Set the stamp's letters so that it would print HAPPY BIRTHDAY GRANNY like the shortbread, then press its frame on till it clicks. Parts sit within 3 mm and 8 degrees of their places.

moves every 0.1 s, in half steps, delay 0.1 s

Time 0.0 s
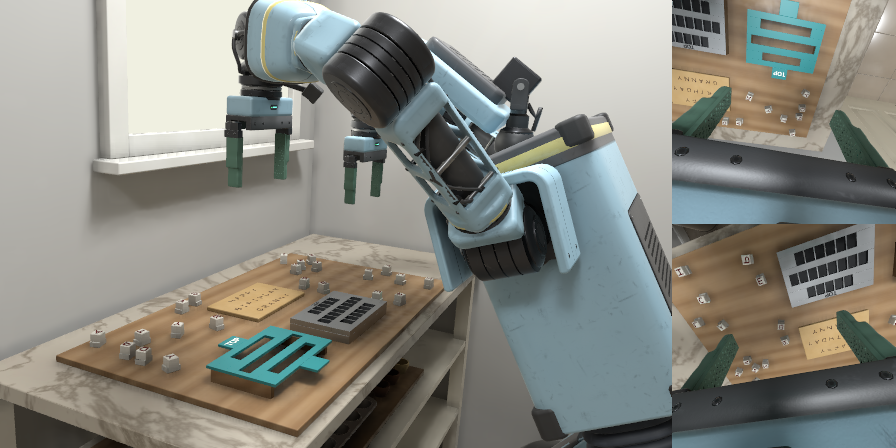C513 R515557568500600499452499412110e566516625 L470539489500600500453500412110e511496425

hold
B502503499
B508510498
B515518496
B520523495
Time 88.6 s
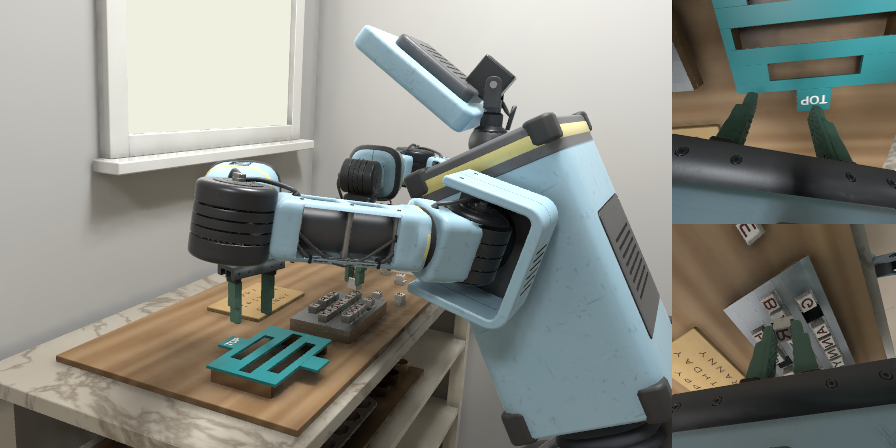C513 R515599551500600501581500442017e545546622 L464602500501600500442501419057e472541423

R523516467500464500500 L476520472498462502500
R512512486500482500500 L490514486500480502500
R505506495500492500500 L497506495500492500500
hold
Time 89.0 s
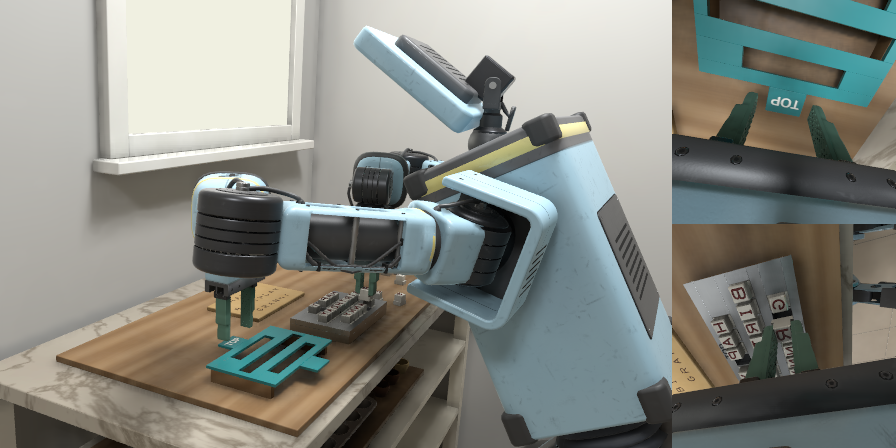C513 R518601547500600500590500457017e543548619 L461605496500600500458500409057e474542420

L500500500
hold
R498506502 L500510500
R498518502500502500500 L498524498
R498524502 L498532498500502500500
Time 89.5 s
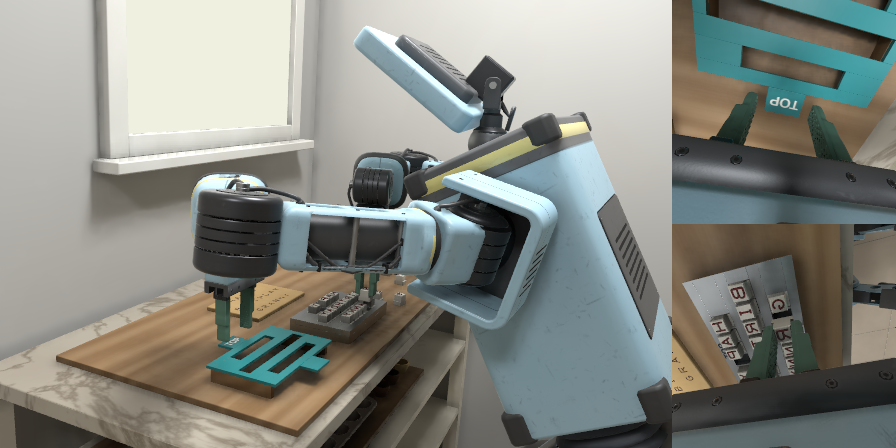C513 R518602547500600500591500458017e543549619 L461607496500600500458500409057e473544420

R500520502 L498528500
R500514500 L500518500
R500512500 L500510500
R500512500 L500504500500500500476
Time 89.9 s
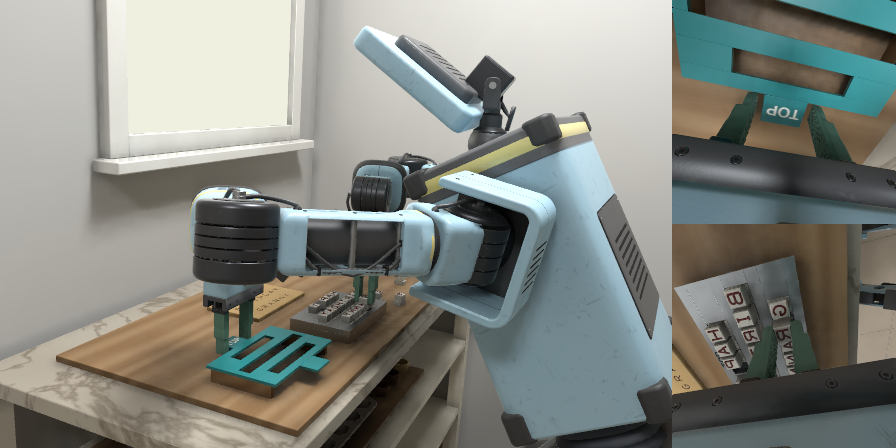C513 R518606547500600500590500457017e543551619 L460612496500600500457500410057e473545420

R500514500e500502500 L500502500
R500512500
hold
hold
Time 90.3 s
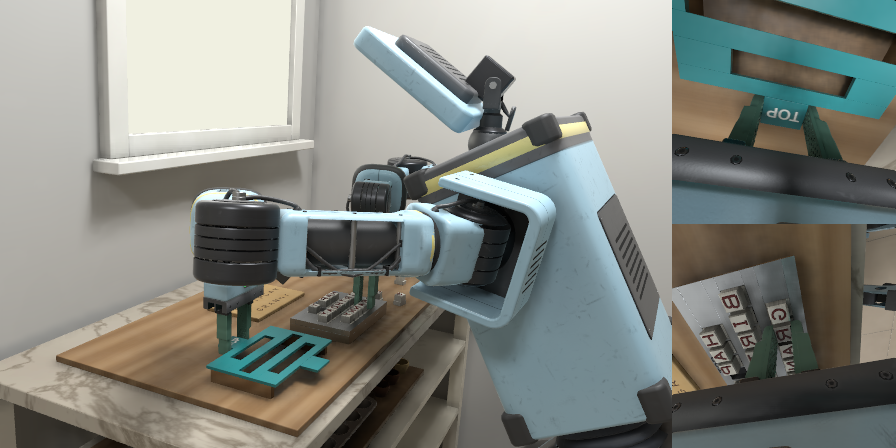C513 R518608547500600500590500457017e543552619 L461612496500600500457500410043e473545420

hold
hold
R500504500500500500510
hold
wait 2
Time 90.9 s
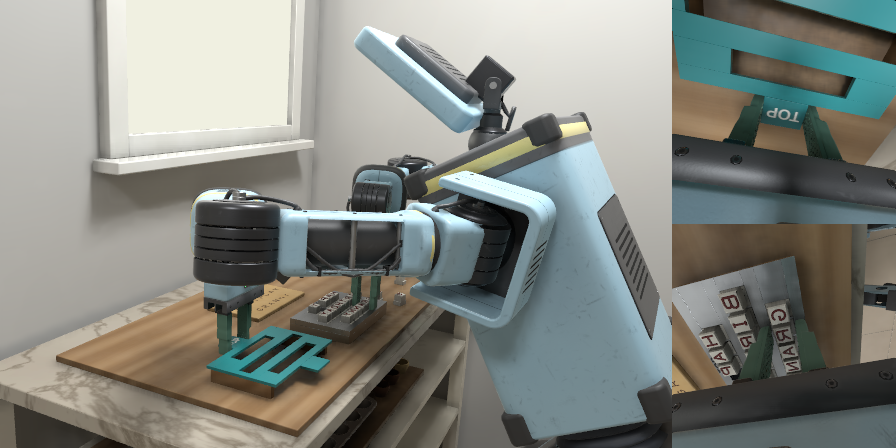C513 R518609547500600500590501457027e543552619 L461612496500600500457500410043e473545420

R500492500
R500476500
R501464504500490500500
R508462511500472498500
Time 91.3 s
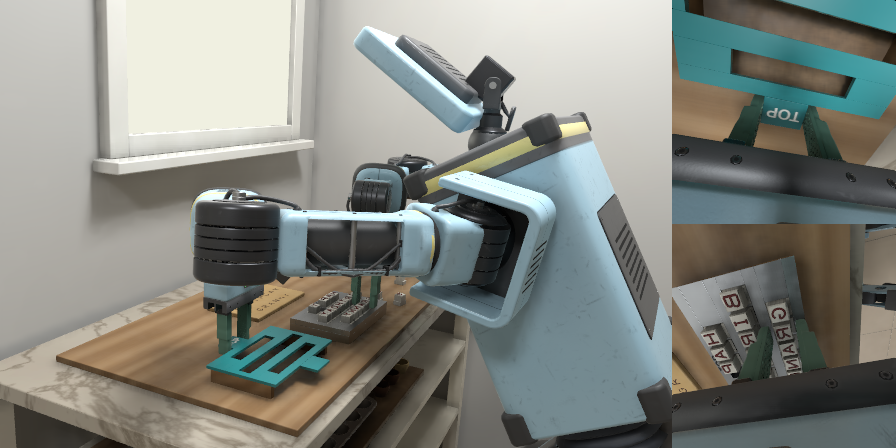C513 R518606547500600500590500457027e543551619 L461612496500600500457500410043e473545420

R522472527500448498500
R540486548500422500500
R553498568498406500500e564502562
R563508580498400498500e583506572
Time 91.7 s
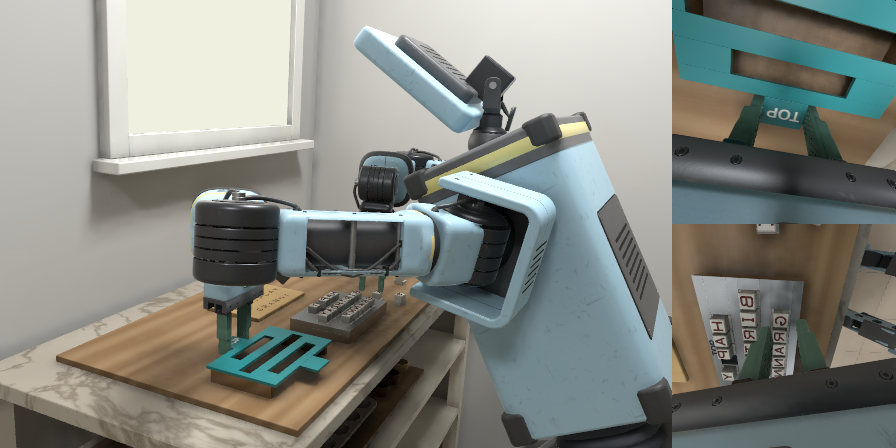C513 R524600555500600500600500502027e552549629 L461612496500600500457500410043e473545420

R564518578500402498500
R555526568500404500500
R539526550500420500500
R526522532500446500500
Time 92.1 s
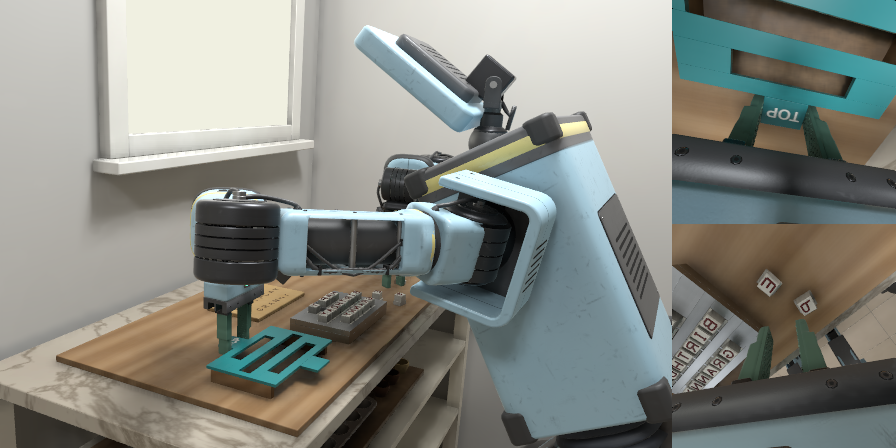C513 R535604569500600500579500561027e566551640 L461612496500600500457500410043e473545420

R514514516500470500500
hold
hold
hold
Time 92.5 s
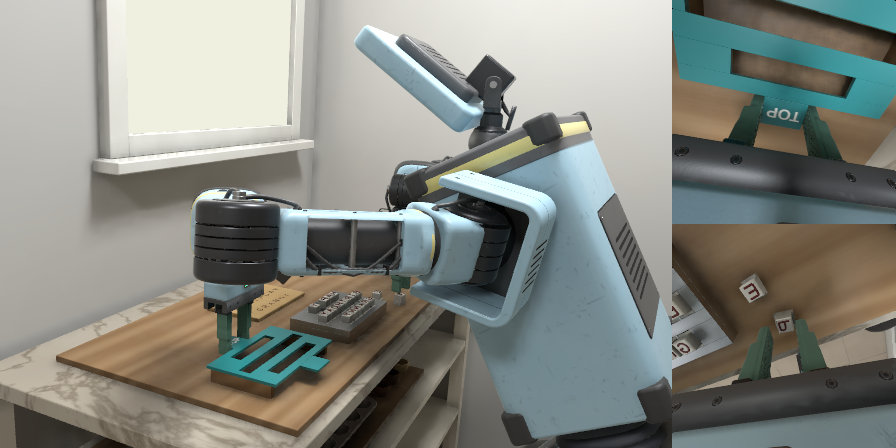C513 R539607574500600500560500580027e573554643 L461612496500600500457500409043e473545420

R500512502
R502524502
R502526500
R500518498500502500500
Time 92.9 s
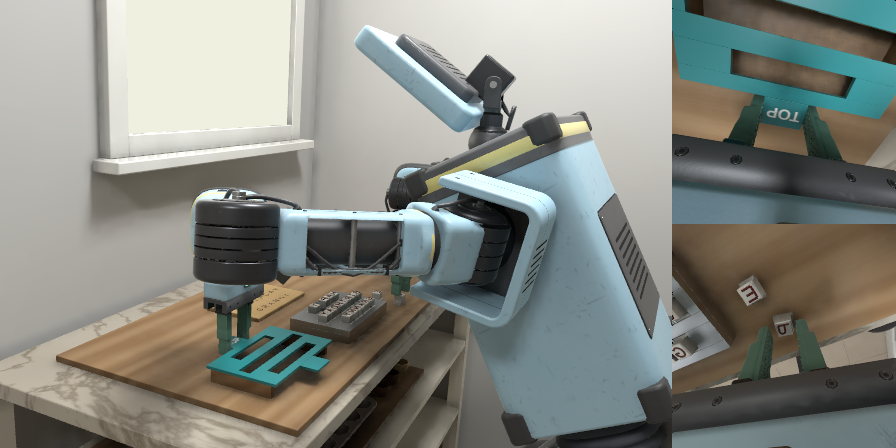C513 R539610574500600500561500580027e573555643 L461612496500600500457500409043e473545420

R500510500
R500504500
R500502500
R500500500500500500486
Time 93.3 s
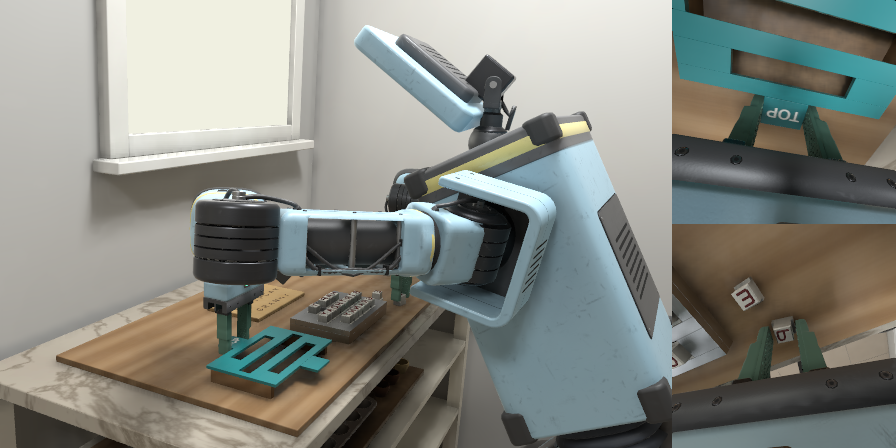C513 R539612574500600500561500579027e573557643 L461612496500600500457500410043e473545420

R500500500
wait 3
R500500500500500500495
hold
hold
R500480500
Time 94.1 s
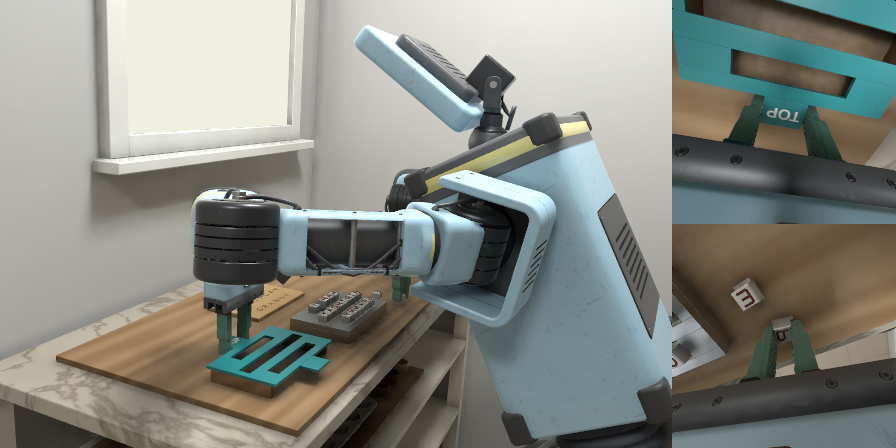C513 R539612574500600500561500579017e573557643 L461612496500600500457500410043e473545420

R498462498500502500500e494470499
R489452492502514500500
R476450484500530500500
R452454469500552500500
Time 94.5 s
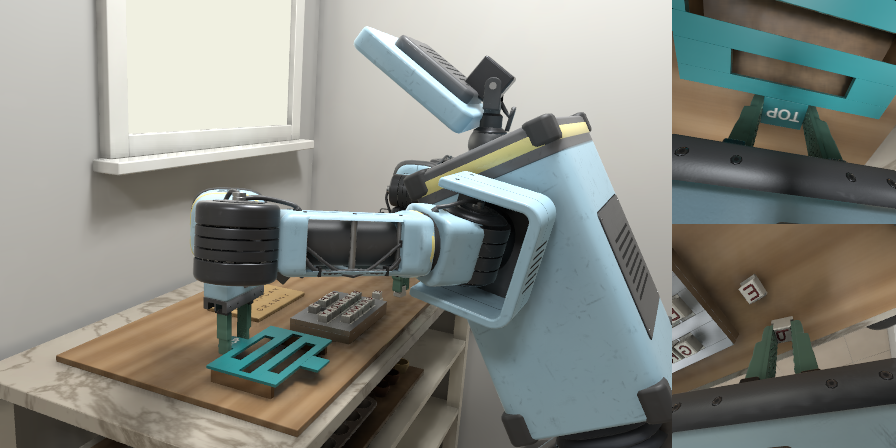C513 R538606573500600500565500576017e571552643 L461612496500600500457500410043e473546420

R428464451500568500500
R408480436500576500500
R399494429500578500500e408484422
R394500424500578500500e415486419
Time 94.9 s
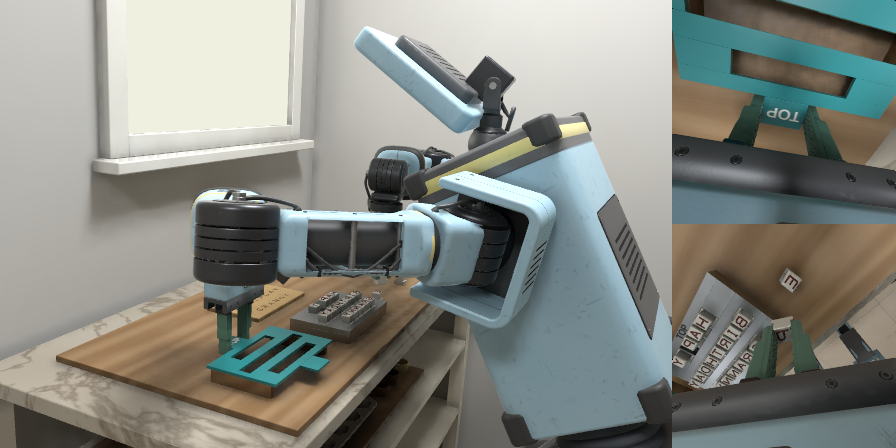C513 R524598563500600500592500540017e557548633 L461612496500600500457500409043e473545420

R395502427502576502500e423490414
R408508436502576502500e438500423
R424512449500570502500e453504433
R448518464500552502500e472510458
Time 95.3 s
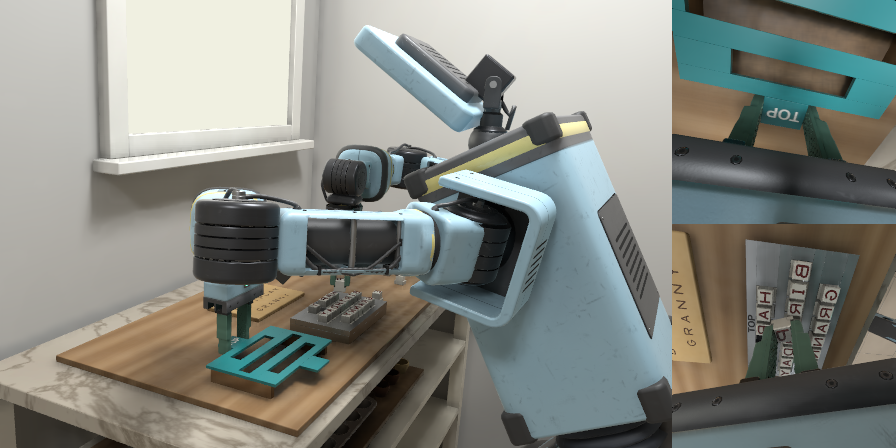C513 R503598548501600501599499483017e540545615 L460612496500600500457500410043e473545421

R469516479500532502500e484506473
R487512492500514502500
hold
hold
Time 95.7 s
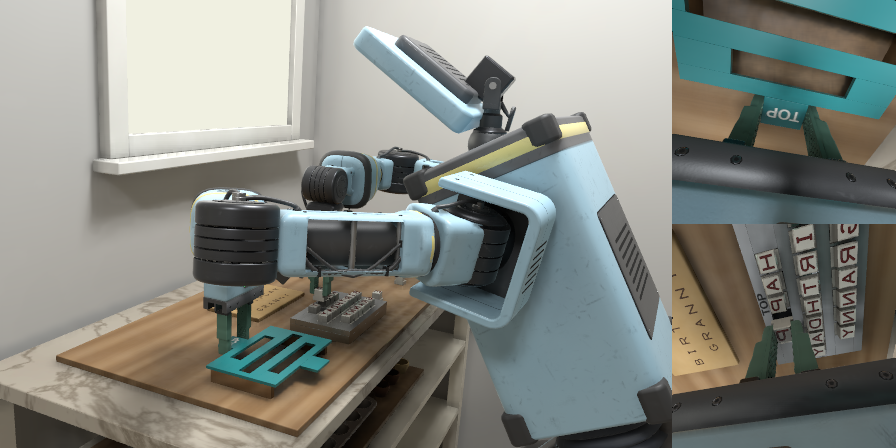C513 R495601542500600500590500457017e536547608 L461612496500600500457500410043e473545420

hold
R500512502
R499522504
R499522504
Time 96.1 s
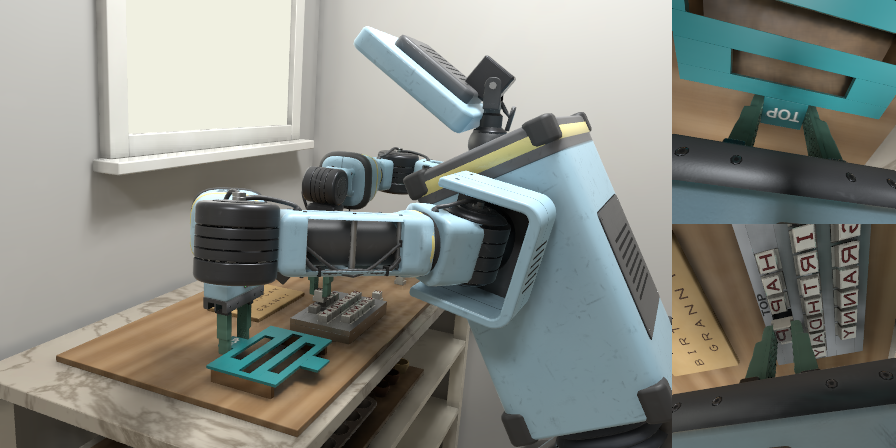C513 R495602542500600500591500458017e536547608 L461612496500600500457500410043e473545420

R500514502
R500512500
R500514498
R500514500
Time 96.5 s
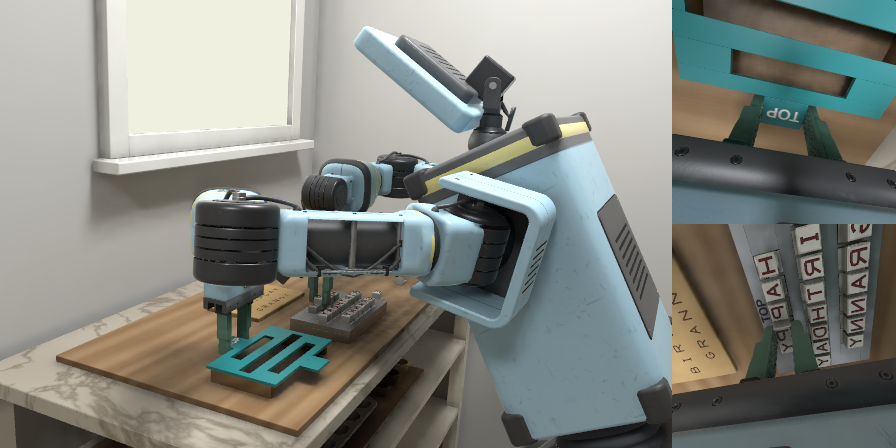C513 R495606543500600500591500458017e536550608 L461612496500600500457500410043e473545420

R498512500
R500508500
R500504500
hold
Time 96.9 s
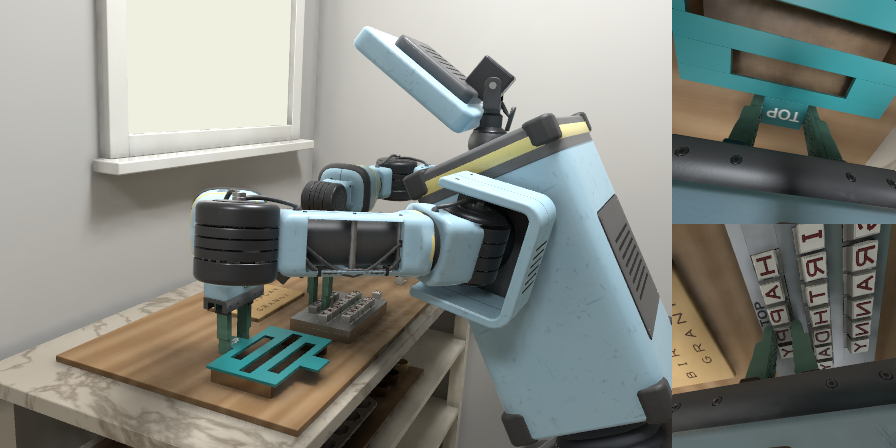C513 R495608543500600500591500458017e536551608 L461612496500600500457500410043e473545420

hold
R500504500500500500510
hold
R500502500
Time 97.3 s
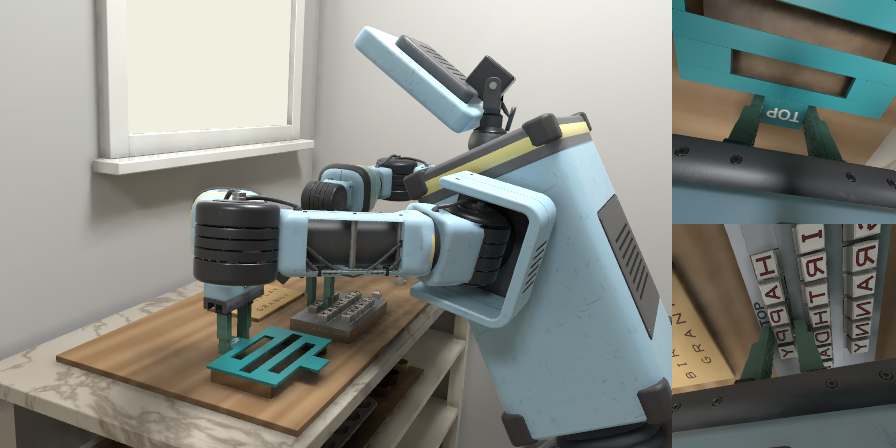C513 R495609543500600500591500458027e536551608 L461612496500600500457500410043e473545420

hold
R500490500 L500494500
R500476500 L500484500
R503466505 L503472505
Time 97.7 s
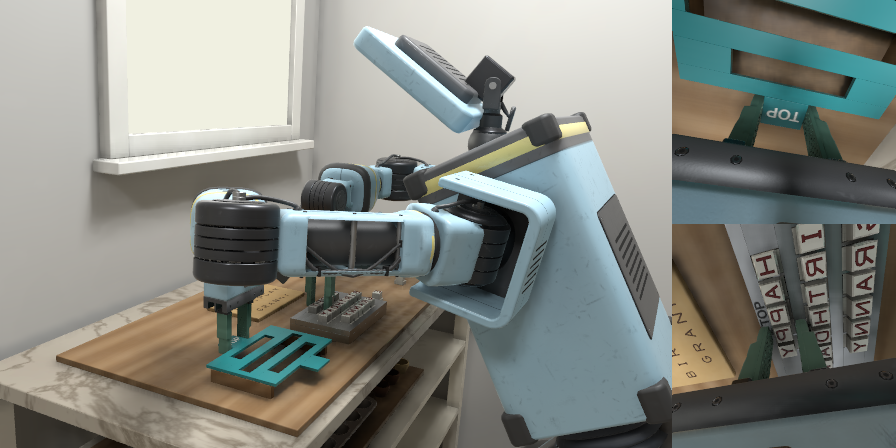C513 R495607543500600500591500458027e536551608 L461611496500600500457500410043e473545420

R508462513 L508466515
R518470529500500500530 L519472535e486480530
R529486549 L530484561e480480556
R541496570 L543494583e473484579
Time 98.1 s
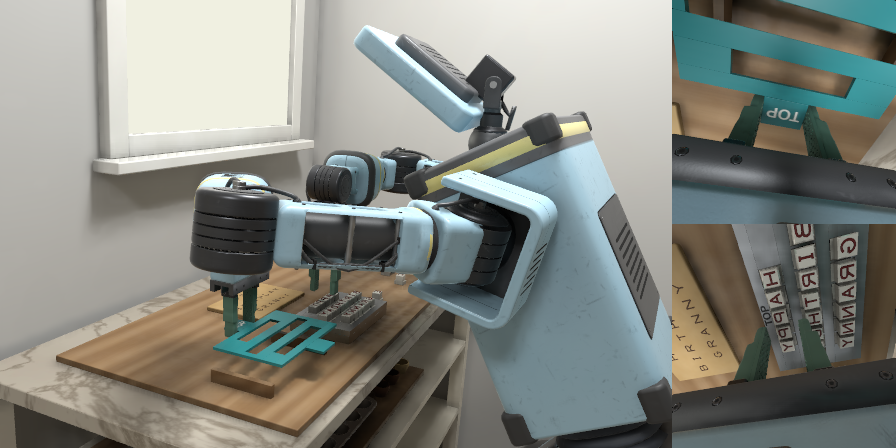C513 R499600549500600500591500458047e540547614 L464605503500600500458500409043e471541427

R549500584 L553498598e472488597
R554498588 L556498605e476486610
R556500589 L558498607
R554500588e581498568 L558500607
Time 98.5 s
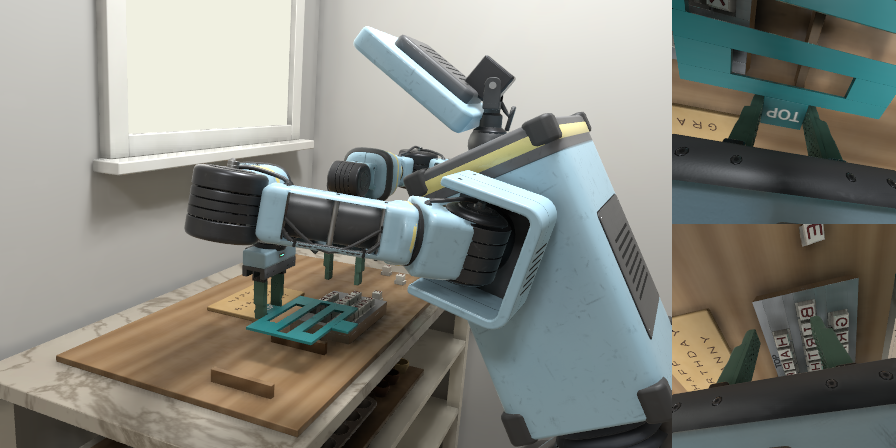C513 R508600565499600500591501458057e550547627 L474605522500600500458499409043e466539443

R554502588e586498563 L558502607
R551496582e583498552 L553500598
R543492569e573500541 L545498583
R531492551e557498528 L532500561
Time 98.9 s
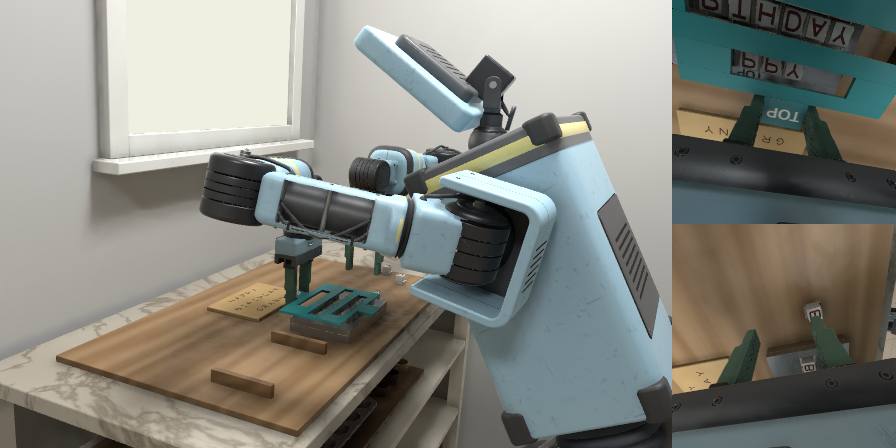C513 R520600585499600500591501458057e572547643 L486605547500600500457500409043e466538473

R520494531 L521506537
R510496516 L509506520
R503500507
L500500500
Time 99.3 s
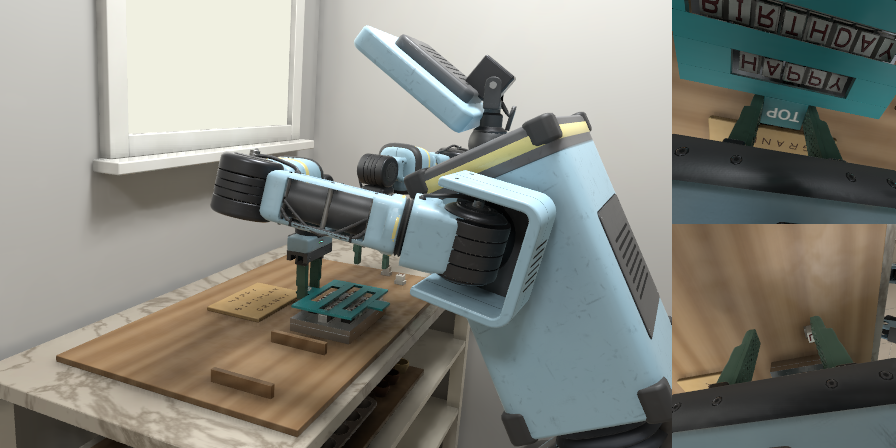C513 R523599590500600500591500458057e577547645 L489606552500600500458500409043e467539479

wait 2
L498500498
L496502497
L498506498
L500508500
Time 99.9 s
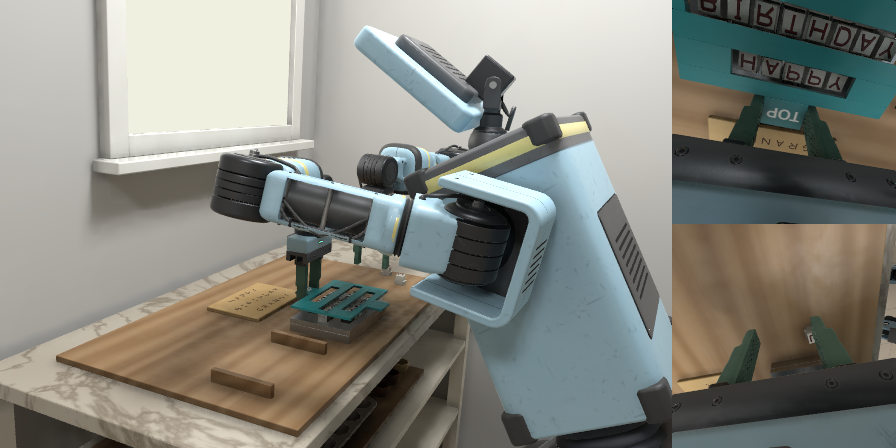C513 R523599590500600500591500458057e577547645 L489606552500600500457500409043e467540478

L500510500
L500512500
L500514500
L500512500
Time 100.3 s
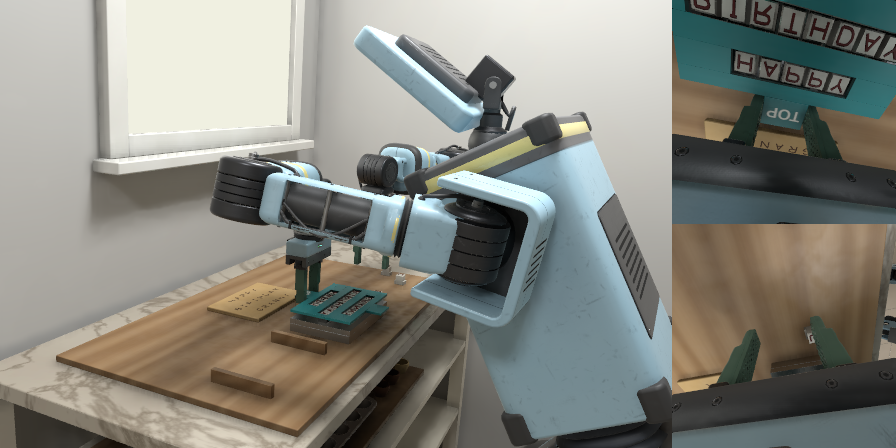C513 R523599590500600500591500458057e577547645 L489609552500600500457500409043e467541479

L500510500
L500506500
hold
L500500500
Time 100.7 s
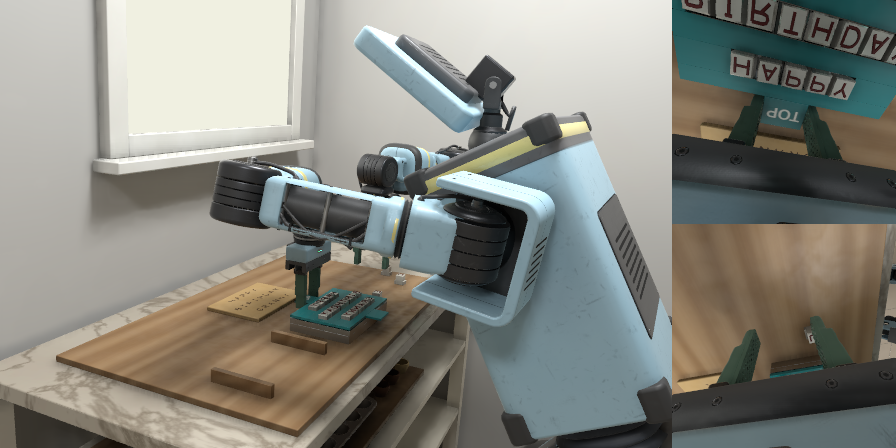C513 R523599590500600500591500458057e577547645 L489611552500600500457500409043e467542479

hold
hold
L500500500500500500514
hold
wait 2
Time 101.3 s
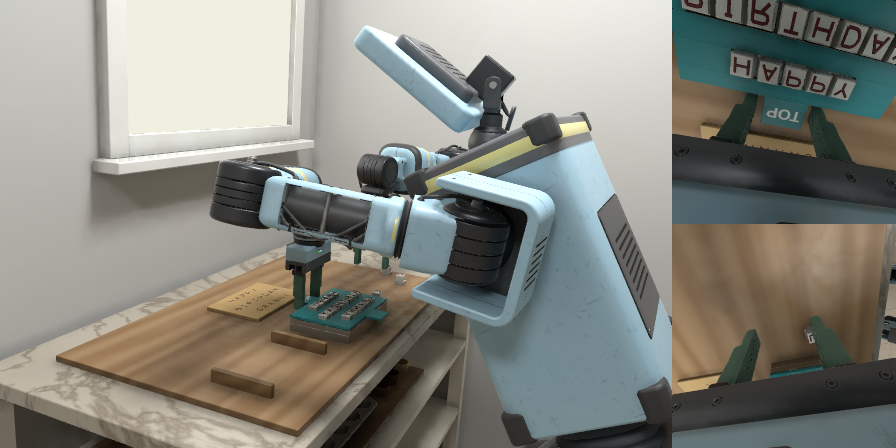C513 R523599590500600500591500458057e577547645 L489611552500600500457500409057e467542479

L500492500
L500476500
L502466498500510500500
L507468497500526500500
L513478494500548500472e502488500
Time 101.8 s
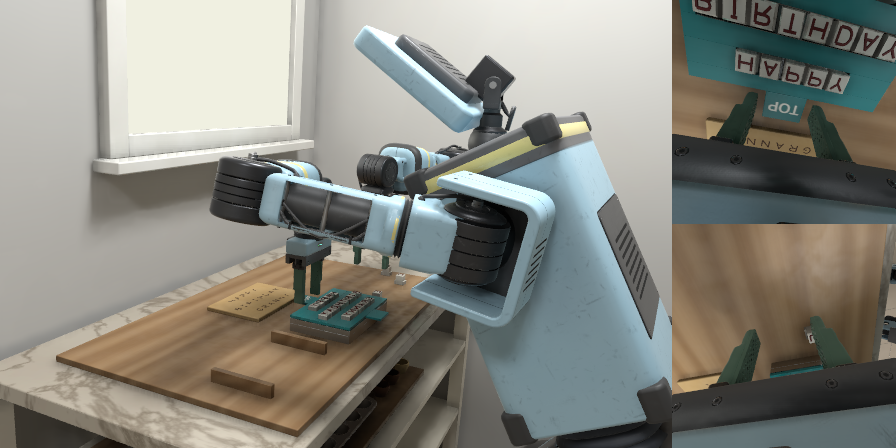C513 R523599590500600500591500458057e577547645 L489606552500600500455500411057e467540478

L524490489500570500500e501490496
L532498486500584500500e500500500
L539500483500590500500e498506498
L541502482500590500500e498504498
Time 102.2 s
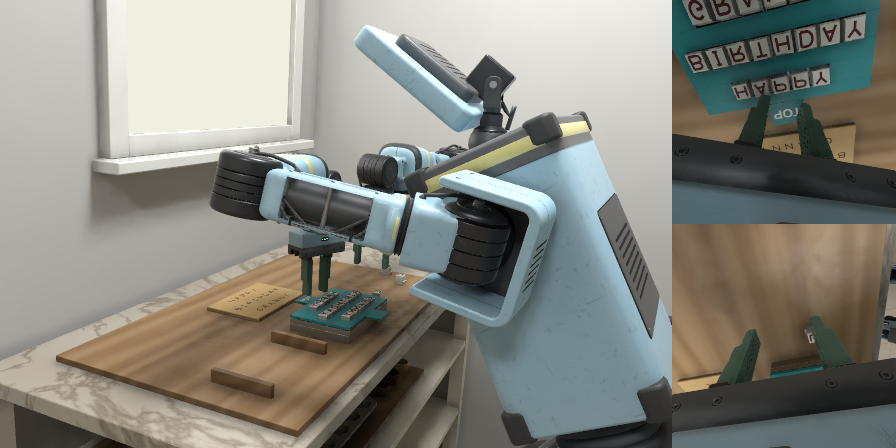C513 R523599590500600500591500458057e577547645 L495604549500600500414500448029e467539478

L541498482500590500500
L539500481500588500500
L533500484500584500500e501502504
L524504489500570500500
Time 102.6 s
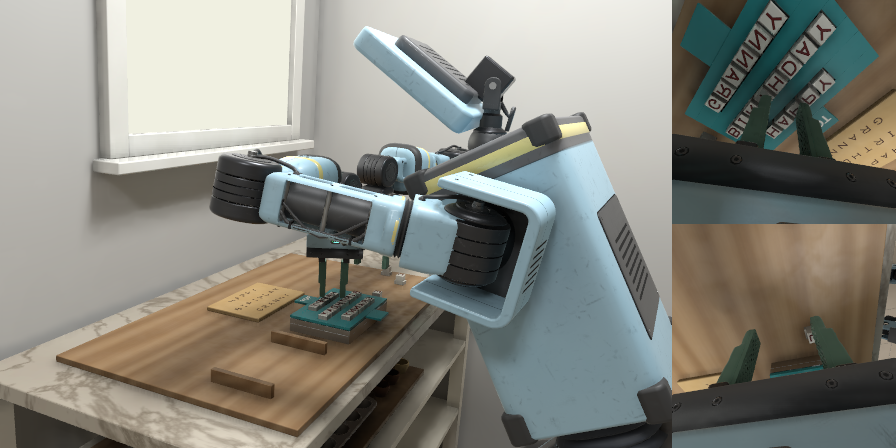C513 R523599590500600500591500458057e577547645 L503604545500600500401500512029e467540478

R500500500 L515508494500548500500
L509510495500526500500
hold
hold
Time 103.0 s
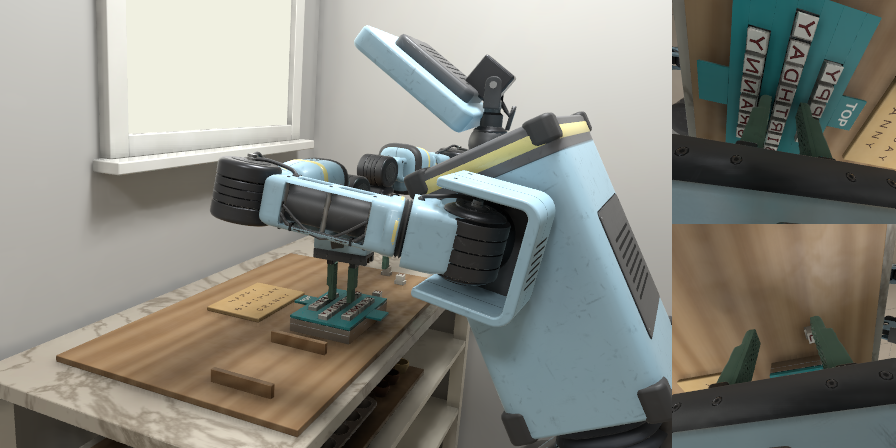C513 R523599590500600500591500458057e577547645 L506605544500600500409500541029e467541478

hold
L500506502
L498514502
L498516500
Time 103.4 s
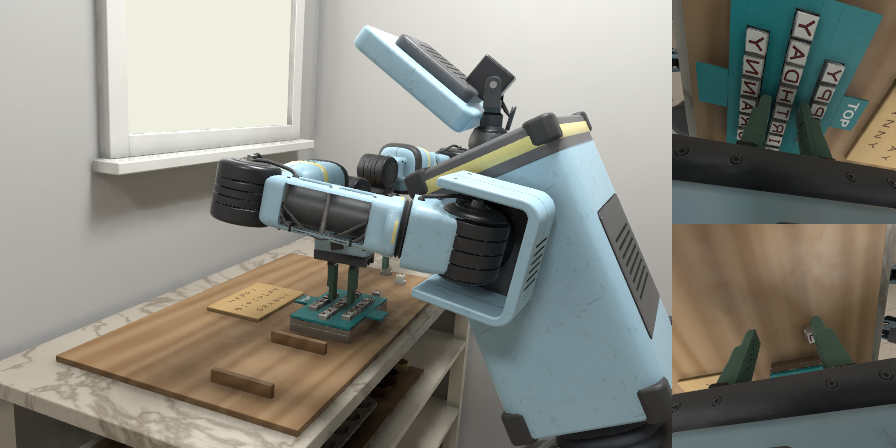C513 R523599590500600500591500458057e577547645 L506606544500600500409500542029e467541478

L500514500
L502512500
L502514500
L500520500
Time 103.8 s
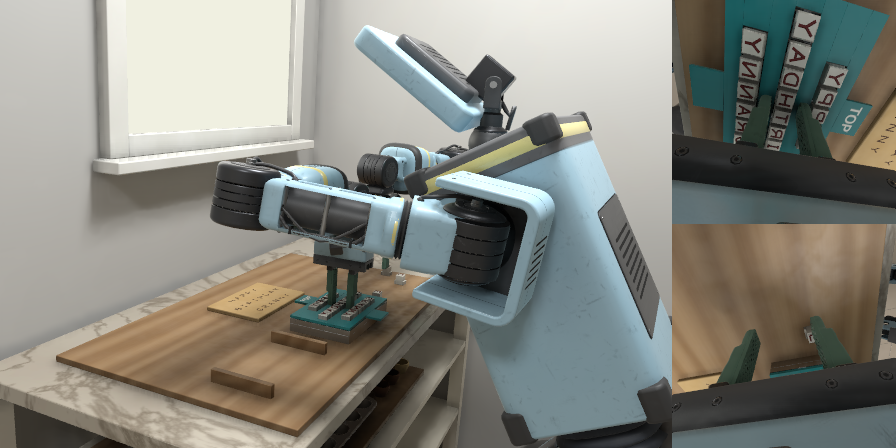C513 R523599590500600500591500458057e577547645 L506608544499600500409499542029e467542478

L500526500
L500530500
L500534500
hold
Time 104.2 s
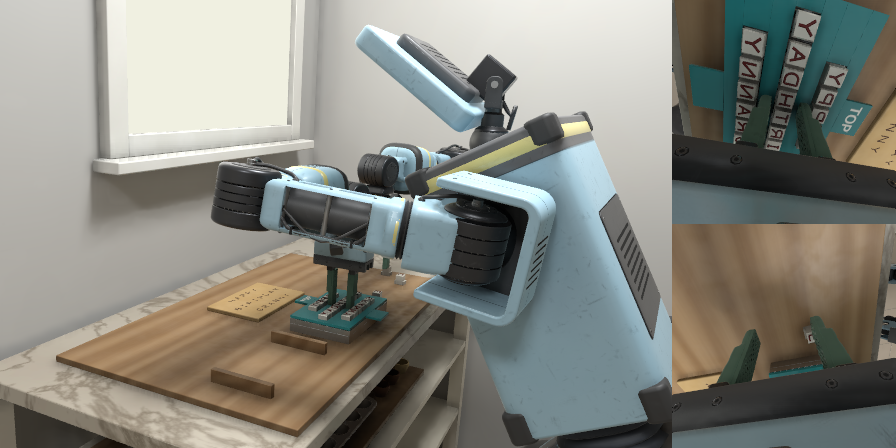C513 R523599590500600500591500458057e577547645 L506608544499600500409499542029e467543479

hold
hold
L500514500
L500498500
L500480500e501484496
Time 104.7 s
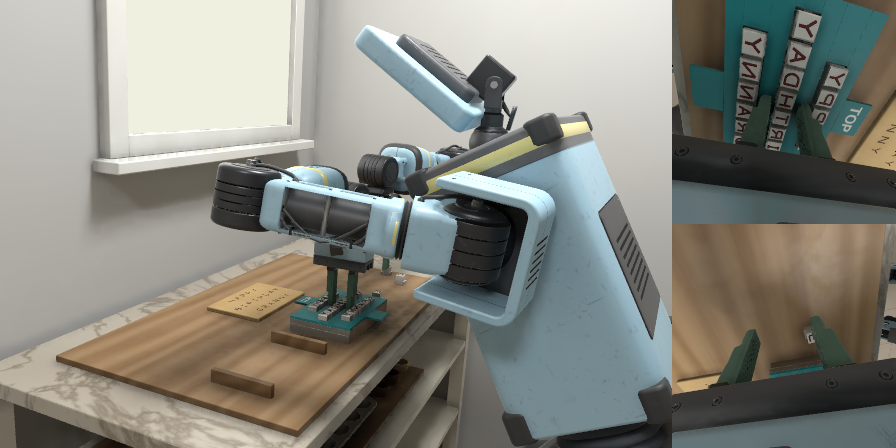C513 R523599590500600500591500458057e577547645 L506608544500600500409500542029e467543479

L500460500500500498537e501470492
L497448492
L487444478500500500500
L474444456
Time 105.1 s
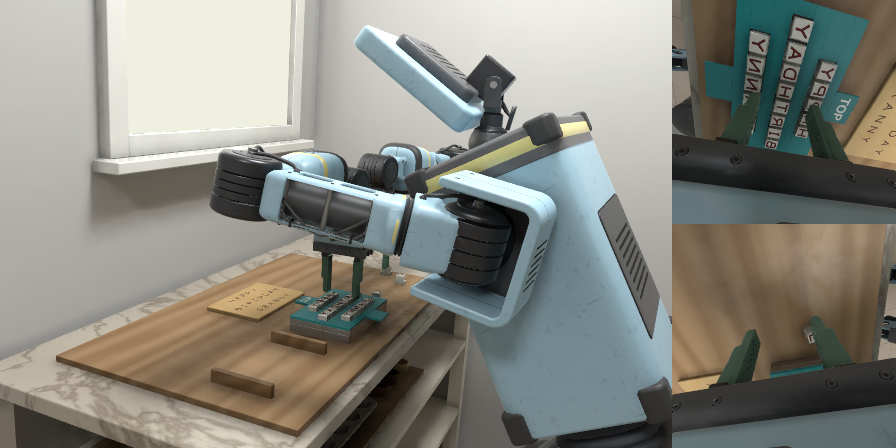C513 R523599590500600500591500458057e577547645 L506600543500600500409500542059e467538477

L461446434
L452460414
L447476404e498498383
L444490399e508502376
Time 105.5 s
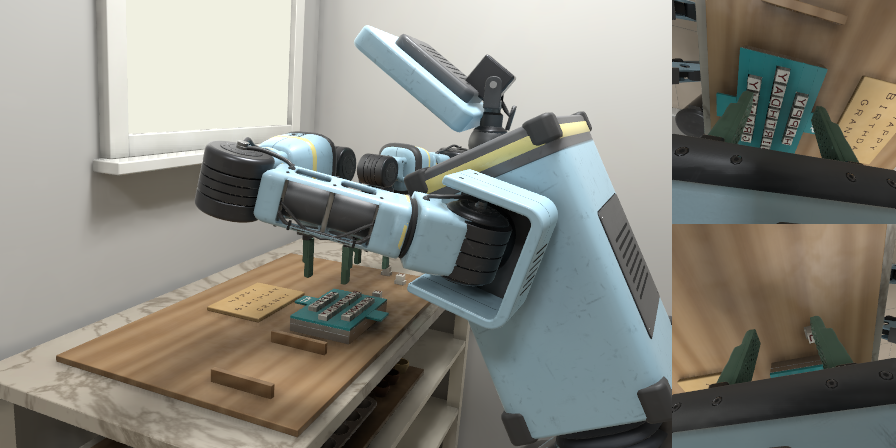C513 R523599590500600500591500458057e577547645 L497590527500600500409500542066e466534460

L443498401
L452502414
L461500432
L474500454
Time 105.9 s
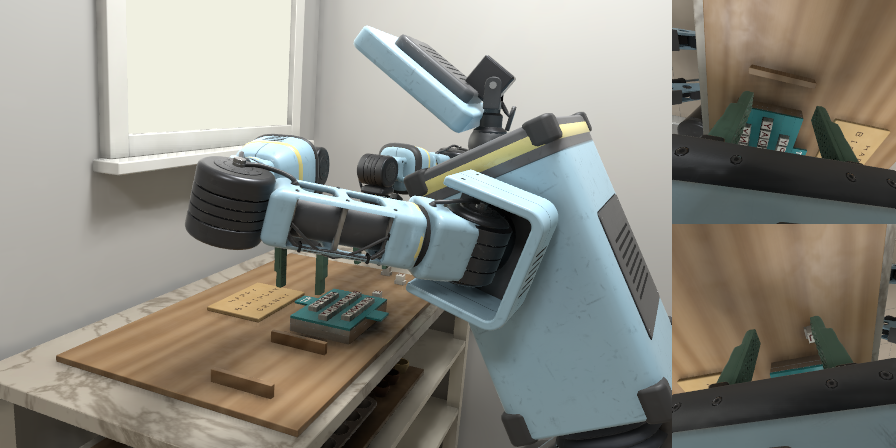C513 R523599590500600500591500458057e577547645 L485589506500600500409500542066e470538430

L484500473
L492502489
hold
hold
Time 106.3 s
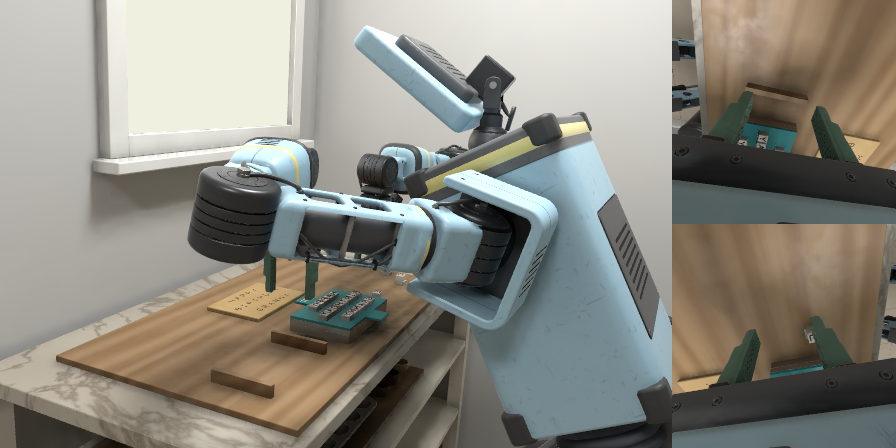C513 R523599590500600500591500458057e577547645 L483589502500600500409500542066e471539426

hold
hold
hold
hold
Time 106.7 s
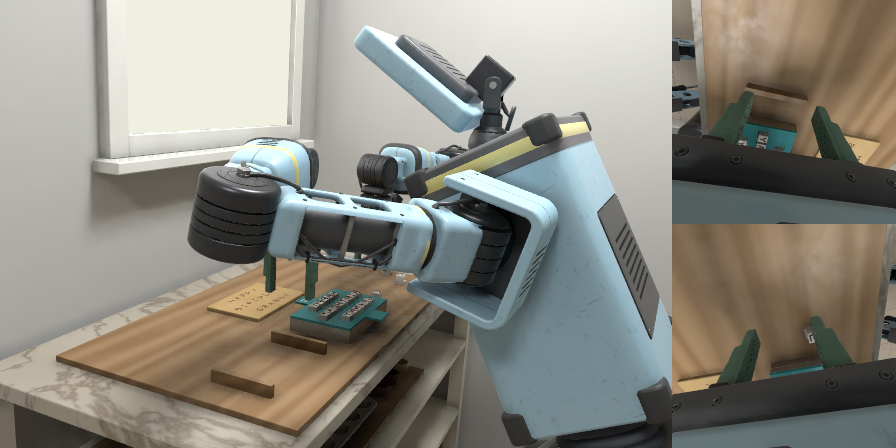C513 R523599590500600500591500458057e577547645 L483589502500600500409500542066e471539426

hold
hold
hold
hold
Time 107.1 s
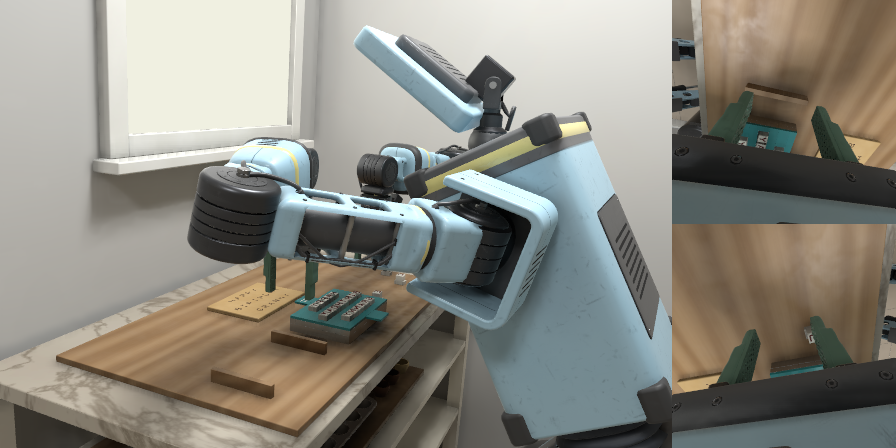C513 R523599590500600500591500458057e577547645 L483589502500600500409500541066e471539426

done
